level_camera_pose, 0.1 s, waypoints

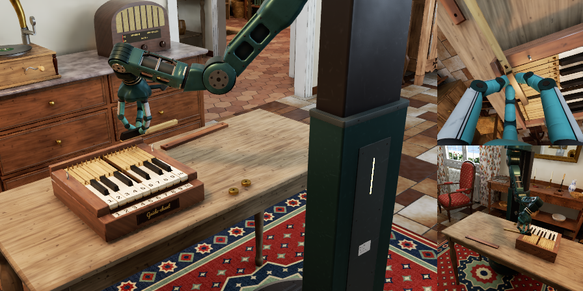R -262 527 1364, -3 100 2, -17 1 -99, 10, tips 0 -9 153, 16 9 153, -11 6 151. Base. Camera 680, -1 40 92, 100 3 0
R434632591497600502483501401010t500500500i500500500m500500500 B500500500

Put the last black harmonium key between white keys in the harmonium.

R434631585499600501499501400000t500502499i494494497m500499500
